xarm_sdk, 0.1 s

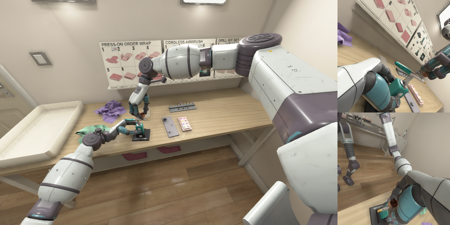R 706 -153 191, -1 -2 -100, -35 94 -2, 16, tips 21 37 153, 30 77 155, 5 69 153. L 725 -118 69, -44 -86 -26, -89 45 0, 30, tips 21 -33 153, 29 -83 155, 6 -83 155. Camera 207 -43 609, 67 -38 -64, -50 -87 0
right.set_servo_cartesian([705.6, -153.1, 191.2, -178.9, -0.9, -159.7])
right.set_gripper_position(112)
right.move_thumb(20.7, 37.2, 152.8)
right.move_index(29.9, 77.1, 154.8)
right.move_middle(5.2, 69.5, 153.4)
left.set_servo_cartesian([724.7, -117.6, 69.2, -179.1, -75.1, -117.8])
left.set_gripper_position(214)
left.move_thumb(21.1, -32.6, 153.1)
left.move_index(29.4, -82.6, 154.7)
left.move_middle(5.5, -83.4, 154.5)

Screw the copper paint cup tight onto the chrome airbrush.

right.set_servo_cartesian([705.0, -152.7, 191.5, -179.7, -0.4, -184.5])
right.set_gripper_position(5)
right.move_thumb(22.9, 53.4, 148.4)
right.move_index(29.2, 64.4, 150.8)
right.move_middle(5.8, 65.5, 151.4)
left.set_servo_cartesian([724.5, -117.8, 69.0, -178.8, -75.0, -118.0])
left.set_gripper_position(109)
left.move_thumb(23.1, -58.7, 145.2)
left.move_index(29.2, -63.8, 148.4)
left.move_middle(5.9, -73.6, 151.1)
